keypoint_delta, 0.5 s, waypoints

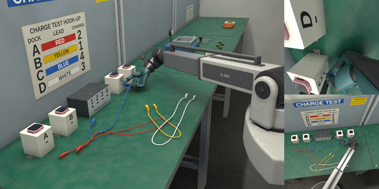R -102 541 1407, -89 4 -46, 4 100 1, 0, tips 17 42 121, 16 58 121, 7 32 70, -8 29 64, -17 31 57. Base. Camera 590, -1 40 92, 100 3 0

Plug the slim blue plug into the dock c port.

R514496494500495500501504500t503524487i505474489m500500500r500500498l501499502
